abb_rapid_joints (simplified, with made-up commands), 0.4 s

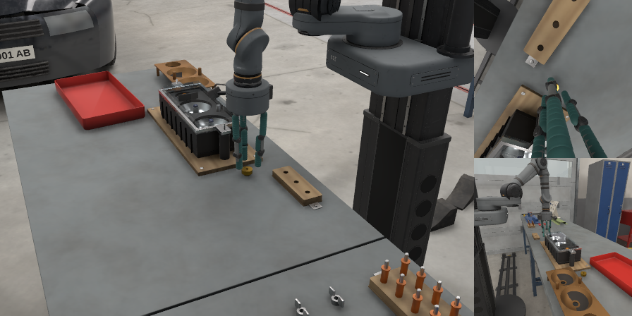R joints 23 -49 42 134 4 4 -149, 447 57 42, 0 1 -100, 18 98 1, 39. Torso joints 862. Base. Camera 946 1074 667, -37 -80 -48, -91 42 0
MoveAbsJ [23.1,-48.9,42.4,134.1,3.7,3.6,-149.4], v10, fine, tool0;
g_MoveTo 38.5;
Set_torso [861.6];
Set_base [0.0,0.0,0.0];

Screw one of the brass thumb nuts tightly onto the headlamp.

MoveAbsJ [29.1,-56.9,47.0,129.8,4.2,3.3,-147.8], v80, fine, tool0;
Set_torso [859.2];
